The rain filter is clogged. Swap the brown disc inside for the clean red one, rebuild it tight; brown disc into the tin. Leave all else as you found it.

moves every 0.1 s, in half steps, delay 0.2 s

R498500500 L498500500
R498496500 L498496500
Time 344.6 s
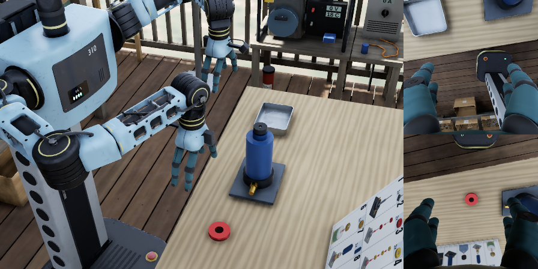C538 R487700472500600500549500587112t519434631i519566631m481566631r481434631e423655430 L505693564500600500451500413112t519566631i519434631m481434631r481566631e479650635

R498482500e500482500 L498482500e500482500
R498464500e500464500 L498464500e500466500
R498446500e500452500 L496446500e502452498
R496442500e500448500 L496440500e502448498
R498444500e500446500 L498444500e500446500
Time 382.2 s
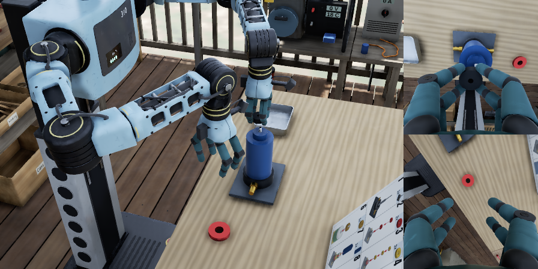C538 R502686463500600500567500426054t519465631i519535631m481535631r481465631e437640427 L528696520501600499460500408016t519515630i519483631m481486630r481514630e516636599

R559514615 L469544625503630501500m500516494e477514616
R560512617 L473578605503630503500t499490496r500484493e475526593
R561512616 L477604586503626503500m500515494
R561512616 L481622572503622501500
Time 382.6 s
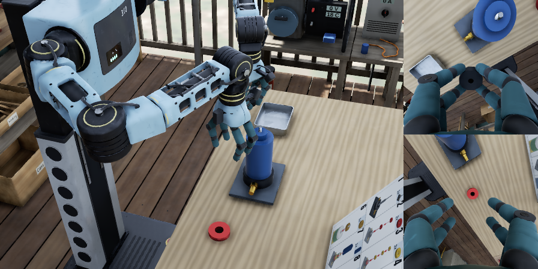C538 R512688481499600500567500426054t519465631i519535631m481535631r481465631e453641438 L524700542501600499409501458015t519515630i519484630m481486630r481514630e513637620

R561514616 L482628565503620501500
R559516615 L481628562500618500500
R554522606e552500601 L482626559500614500500e484532522
R536530574 L485614548500594500500
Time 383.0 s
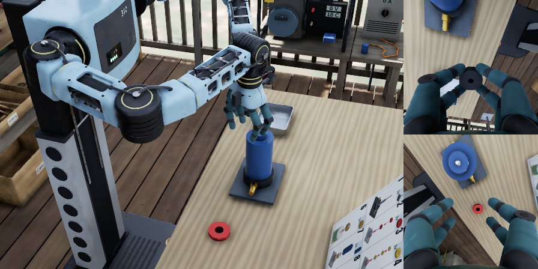C538 R523690501499600500567501426054t519465631i519535631m481535631r481465631e466642455 L521721555500600500404500529015t519515630i519484630m481486630r481514630e509645628

R520536540 L489602536500570500500
R505530513 L492588520500540500500
L494576508
L499556503499506498500
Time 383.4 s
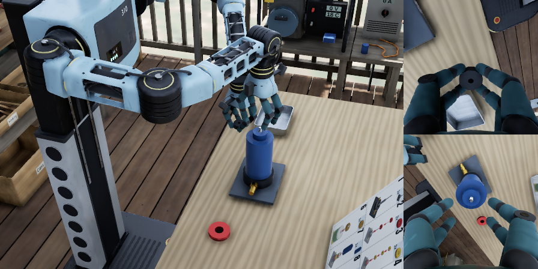C538 R530695513499600499567500426054t519465631i519535631m481535631r481465631e471643465 L519740563500600500432500574015t519515630i519484630m481486630r481514630e508650628

L498536501
L498518501
Lt499492497i500515494m500512495r500487495
Lt499494498i500512496m501509497r500490496
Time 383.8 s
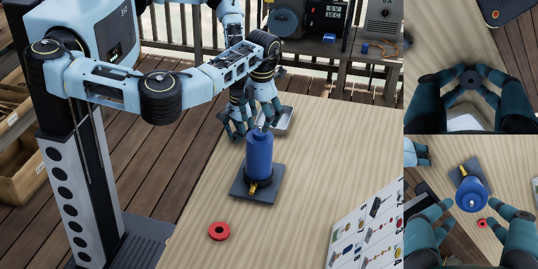C538 R530696513500600500567500426054t519465631i519535631m481535631r481465631e471644464 L519750563500600500436500577015t519515630i519484630m481486630r481514630e508654627

hold
Lt499493498i501513495
hold
hold
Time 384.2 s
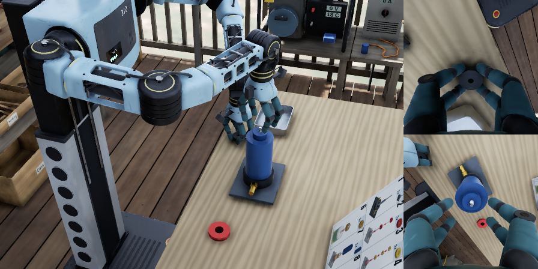C538 R530696513500600500567500426054t519465631i519535631m481535631r481465631e471644464 L519750563500600500436500577016t519516631i519484631m481486631r481515630e508654627

hold
R499500498 L499502498
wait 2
R497500499 Lt499492497i501515494m501512495r501488495
Lt499490496i501516493m501514494r501486494
Lt499489496i501518492m501515494r501484493
R498508501t500505500i500495500m500495500r500505500 L498500501500502500500t500495498i500509497m500508497r500492497
R498520501 L498500501500506500500t500501500i500499500m500499500r500501500
R498534501t500505500i500495500m500495500r500505500 L498500501500510500500t500503500i500497500m500497500r500502500
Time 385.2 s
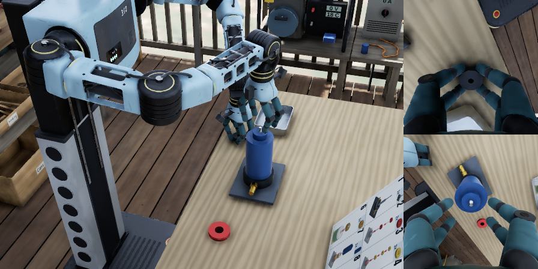C538 R530696512500600500567500426053t519465631i519535631m481535631r481465631e471644464 L519750563500600500436500577015t519515630i519484630m481486631r481514630e508654626

R497542499t500505500i500494500m500494500r500506500 L497500499500510500500t500504500i500496500m500496500r500504500
R499544498t500505500i500494500m500494500r500506500 L497490499500508500500t499510500i500490500m500488500r500511500
R499542498t500505500i500494500m500494500r500506500 L497472499t499515500i500484500m500482500r500517500
R500532500t500506500i500494500m500494500r500506500 L503444501500510500500t499511500i500490500m500487500r500512500
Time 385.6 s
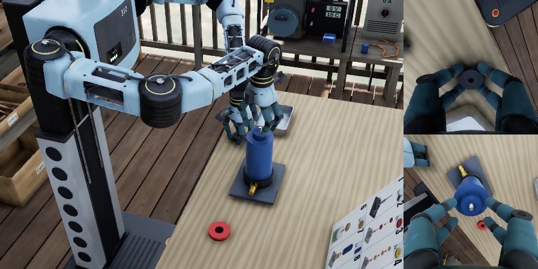C538 R530702513500600500567500426040t519472631i519529632m481529632r481471632e470647465 L519750563500600500440500580023t520519631i519480631m481483631r481518631e508654626

Rt500506500i500494500m500494500r500506500 L508416506500524500500t500505500i500495500m500493500r500506500e500454523
Rt500506500i500494500m500494500r500506500 L518402509502544499500m500499500
R497502499t500506500i500494500m500494500r500506500 L525404512502562499500
Rt500501500i500498500m500494500r500506500 L531412517502574499500
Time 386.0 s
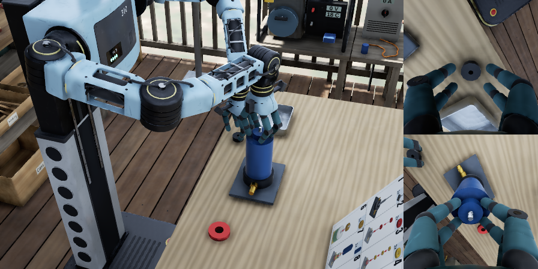C538 R530707513500600500567500426028t519478631i519523632m481522632r481478632e470649465 L520742563500600499445501584047t519532631i519469631m481469631r481531631e507650629

Rm500494499r500506499 L534418518501580502500
Rt500503499i500497499m500498499r500502499 L536418517501582502500
Rt500508498i500489497m500492497r500508497 L536420517503582501500
Rt500512496i500484494m500486494r500514494 L532428514502574499500e494468513
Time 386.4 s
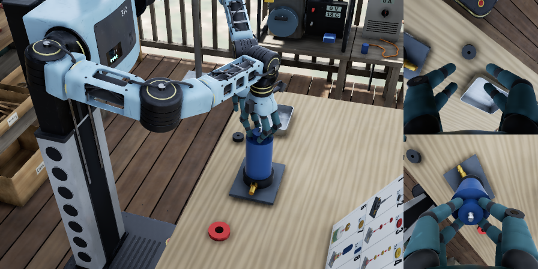C538 R530707513500600500567500426023t519480632i519520632m481517632r481483632e470649465 L525726566501600500482501598047t519531631i519469631m481469631r481531631e506642634

Ri500484494r500515494 L525444512502558499500e497476510
L515464507500538500500e496484501
Rm500487495r500513495 L508482504500520500500
hold
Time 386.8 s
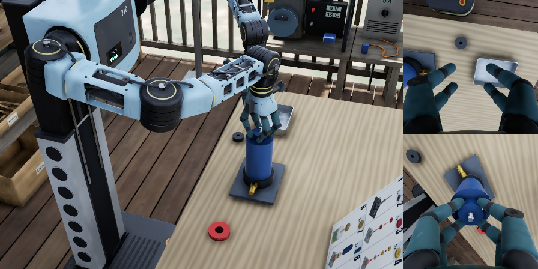C538 R530707513500600500567500426019t519483631i519518631m481515631r481485631e470649465 L531713569500600500529500596047t519531631i519469631m481469631r481531631e504636637

hold
hold
R497484499
R497466499
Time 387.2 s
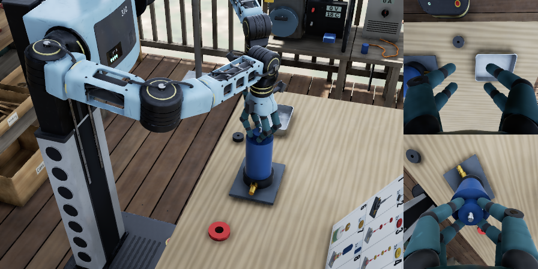C538 R530707513500600500567500426019t519483631i519518631m481515631r481485631e470649465 L532711569500600500535500594047t519531631i519469631m481469631r481531631e504635637

R497436499
R496412499e504452494
R497390499e506444498
R498382501t499511496i500483493m500485494r500515494e505440502 L497498497500502500500
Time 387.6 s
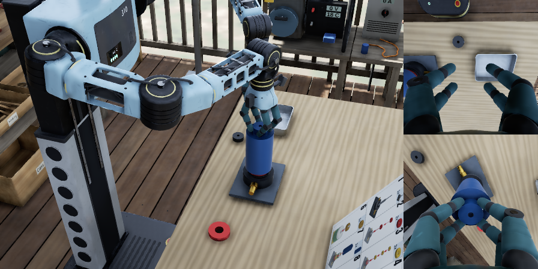C538 R530698512500600500567500426019t519483631i519518631m481515631r481485631e470645464 L532712569500600500535500594047t519531631i519469631m481469631r481531631e504636637

R498378501t499512495i500481492m500483493r500517493 L495496487500514500500
R497378499t499513495i500479491m500482492r500519492 L497492473502532499500
R497384486 L497486448502562499500
R498396465r500518492 L496478427500588500500
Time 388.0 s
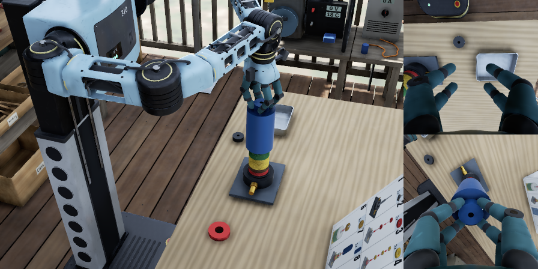C538 R530678512500600500567500426018t519483631i519518631m481515631r481485631e471635465 L532711567500600500541500591047t519531631i519469631m481469631r481531631e505635636

R502428427 L496474408500608500500e535486431
R506464394 L495472400500618500500e536484415
R509498372 L496470398499622498500e532484410
R509520366 L494470398499622498500e526490415
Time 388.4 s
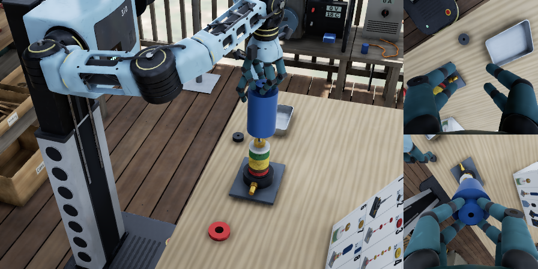C538 R531664502500600500567500426018t519483631i519518631m481515631r481485631e469628461 L531707553500600500585500553047t519531631i519469631m481469631r481531631e511634624

R507542373 L495470400499622498500e520490412
R505564386 L495470400500622500500
R505588403 L495470400500622500500
R503606418e475542464 L495472400498622501500
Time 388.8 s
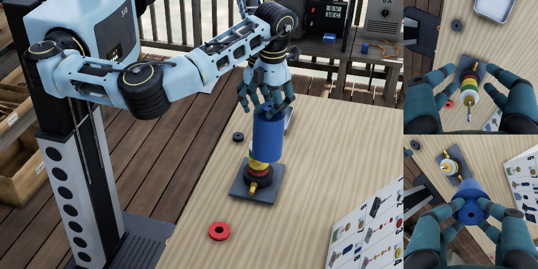C538 R532670480500600500567500426018t519483631i519518631m481515631r481485631e464632450 L531702536500600501598500483047t519531631i519469631m481469631r481531631e515632609

R504616431e481546475 L495472400498620501500
R502620440e483544481 L495476406497614499500
R501616449 L496502427497588499500
R500610458 L497532454497558499500
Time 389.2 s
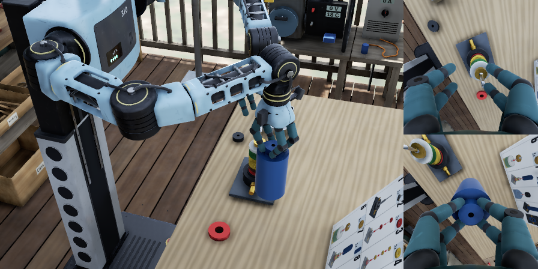C538 R533689467499600500567501426018t519483631i519518631m481515631r481485631e460640445 L530697518499600501563501422047t519531631i519469631m481469631r481531631e515632592

R499598473 L499552479499530498500
R499588484 L498554494
R498578494 L498536501
R497570499
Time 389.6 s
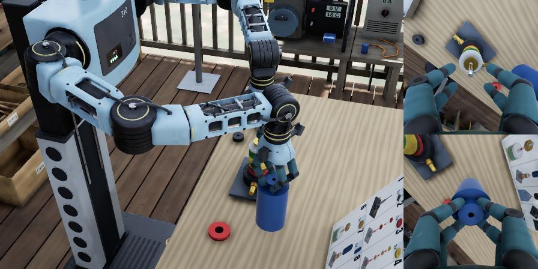C538 R533707461499600500567500426018t519483631i519518631m481515631r481485631e459648445 L530703512500600501540501408047t519531631i519469631m481469631r481531631e514636586

R498552501
R499534503
R499516503
hold
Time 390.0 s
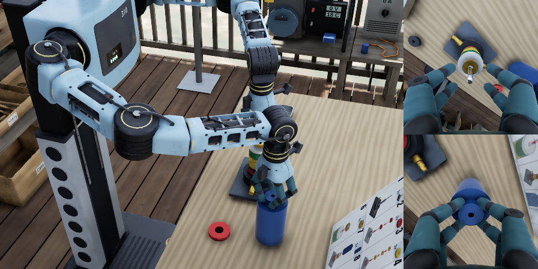C538 R533717460500600500567500426018t519483631i519518631m481515631r481485631e459652447 L530706512500600501540500408047t519531631i519469631m481469631r481531631e514637586

hold
hold
R498500501500504500500t500506498i500489497m500490497r500509497 L498510501t500495500i500505500m500505500r500496500
R498500501500508500500t500500501i500501500m500499500r500500501 L499518503
R498500501500510500500t500498500i500502500m500502500r500498500 L499526503t500495500m500505500r500496500e499508496
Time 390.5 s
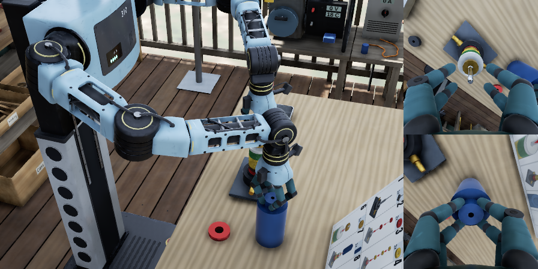C538 R533718460500600500567500426018t519483631i519518631m481515631r481485631e459652447 L530706512500600500540500408047t519531631i519469631m481469631r481531631e514637586

R498498501500510500500t500496500i500504500m500504500r500496500 L499528503t500495500i500505500m500505500r500496500e499504496
R498482501t500490499i500510499m500511499r500488499 L500528500t500496500m500505500r500496500e498510494
R493460498501506497500t499476499i500524499m500526499r500474499 L499528503t500496500i500505500m500505500r500496500e499512496
R475436488506512492500t499476500i500524500m500526500r500473500 L499528503t500496500i500504500m500505500r500496500
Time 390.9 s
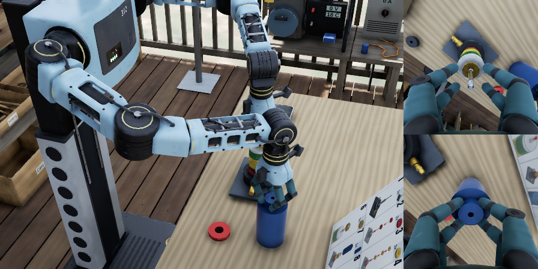C538 R533718460500600500563500422024t519480631i519520631m481518631r481482631e459652447 L530709513500600501540501408036t519525631i519474631m481474631r481527631e514638585

R450430477513520483500t500484500i500516500m500518500r500482500 L499524503t500496500i500504500m500505500r500496500
R415450464521534469500t500494500m500508500r500492500 L498516501t500496500i500504500m500505500r500496500
R391480461527542457500t500499500 Lt500496500i500504500m500505500r500496500
R389512490532536445500 Lt500496500i500504500m500505500r500496500
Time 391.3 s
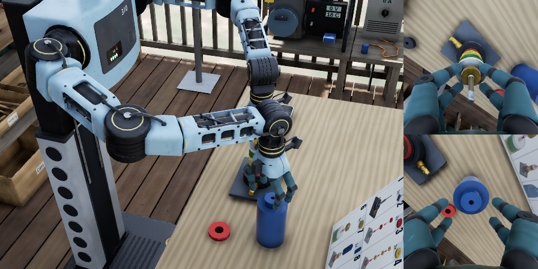C538 R529708458507600504556499417072t519455631i519544631m481544631r481456631e447649435 L530714513500600501540501408024t519520631i519479631m481481631r481522631e514641585

R403532531535522435500 Lt500496500i500504500m500505500r500496500
R432546579536502433500 Lt500496500i500501500m500505500r500501500
R455552609537486434500 Lt500501500i500499500m500505500
R471556624535476437500 Lm500505500
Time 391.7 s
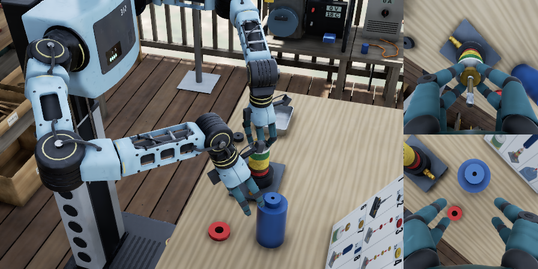C538 R513710458541590516539498408074t518455631i519545631m481545631r481455631e416651422 L530715512500600501540500408017t519516631i519483631m481487631r481517631e514641585

R479558628535474437500e470548510 L499500503500496500500m500505500
R481558627539472440500e484568520 L500500500498478501500m500506500
R481554623538474445500e488586532 L500502500498454501500m500507499
R483544599532478457500 L500502500500416500500t500497499i500505499m500506497r500496499
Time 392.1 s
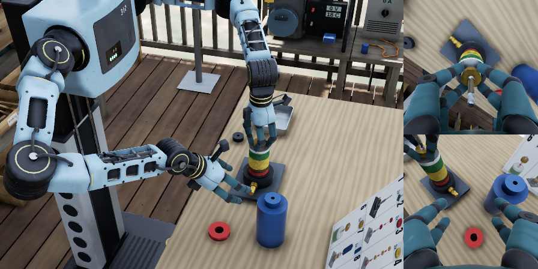C538 R510719478568564537549499413074t518455631i519545631m481545631r481455631e409659424 L530715513500600501541500409020t519517631i519482631m481489632r481519631e514641585

R484534571523484469500 L501502502499384498500t500492497i500512496m500513493r500489496e500496500
R490520539 L501502502499362498500t500488495i500518492m500520489r500482493
R494510519 L501500502500354500500t500488495i500516493r500484494
L500500500500350500500e499498498
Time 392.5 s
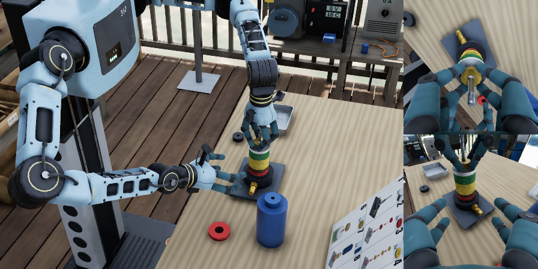C538 R508725494575538555559500419074t518455631i519545631m481545631r481455631e408670429 L530715513500600500580500441013t519515630i519486630m481492631r481514629e514641585

L500498500500350500500
L501498502500350500500t499491497e500492500
L499498503500350500500
L499498503500350500500
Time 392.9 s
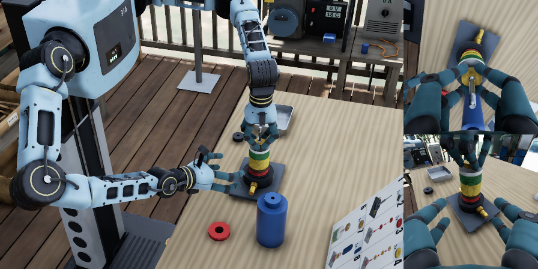C538 R507726496575536556560500420074t518455631i519545631m481545631r481455631e408671430 L530715512500600500597500525008t520513629i519489629m481493630r481512628e514641585

R499500503 L499498503500350500500e499496498
L497498503500350500500
L497498503500350500500
L495498504500350500500e500496500
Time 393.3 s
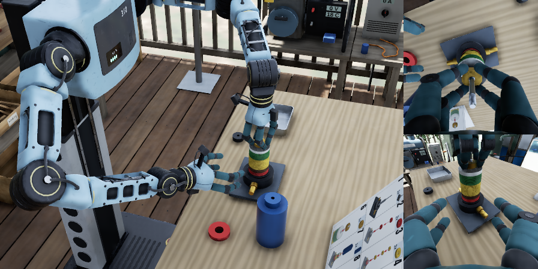C538 R507726496575536556560500420074t518455631i519545631m481545631r481455631e408671430 L530715512500600500542500591008t520513629i519489629m481493630r481512629e514640585

L495498504498350501500
L494498502498350501500
L494498502498350501500e501498502
L494498502500350500500
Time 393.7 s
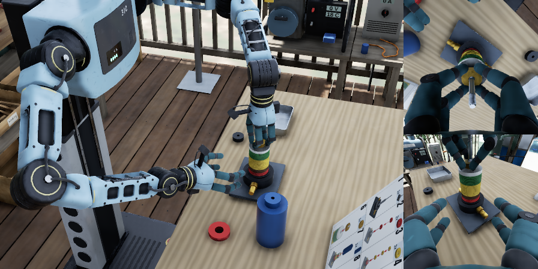C538 R508726496575536556560500420074t518455631i519545631m481545631r481455631e408671430 L531715512500600500455500589008t520512629i519489629m481493630r481512629e514640585

L494498500500350500500
L494498500500350500500e499494498
L494498500498350501500
L493498498497350499500
